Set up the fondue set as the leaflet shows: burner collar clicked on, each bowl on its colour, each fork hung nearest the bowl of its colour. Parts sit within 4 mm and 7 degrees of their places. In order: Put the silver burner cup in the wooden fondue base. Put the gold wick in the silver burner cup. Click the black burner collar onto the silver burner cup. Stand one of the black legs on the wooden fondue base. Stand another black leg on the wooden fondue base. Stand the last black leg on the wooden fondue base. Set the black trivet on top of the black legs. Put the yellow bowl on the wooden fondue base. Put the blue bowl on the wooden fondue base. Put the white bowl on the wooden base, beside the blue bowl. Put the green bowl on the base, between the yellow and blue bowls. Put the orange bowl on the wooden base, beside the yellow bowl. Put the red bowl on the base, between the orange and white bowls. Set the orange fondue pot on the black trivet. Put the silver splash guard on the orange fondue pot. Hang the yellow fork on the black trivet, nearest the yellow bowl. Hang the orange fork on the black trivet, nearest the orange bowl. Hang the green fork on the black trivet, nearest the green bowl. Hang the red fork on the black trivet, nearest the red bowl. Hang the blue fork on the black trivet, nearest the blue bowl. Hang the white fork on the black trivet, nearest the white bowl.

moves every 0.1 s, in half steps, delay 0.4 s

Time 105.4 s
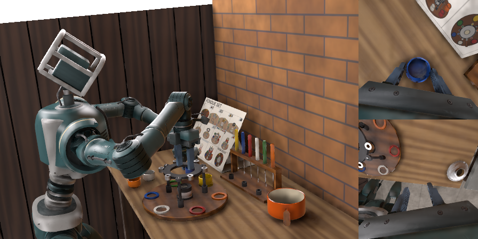C514 R494624592500600500564500423046e461591529 L499685733518593533587500451057e431610757

L500500500500500500490
hold
hold
hold
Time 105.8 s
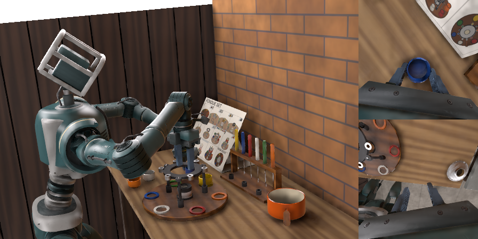C514 R494624592500600500564500423046e461591529 L499685733518593533587500450056e431610757

hold
L498478500
L491454498500502500500
L465446491500506500500
L433454486500512500500
L414460480500516500500
L406466474498518500500
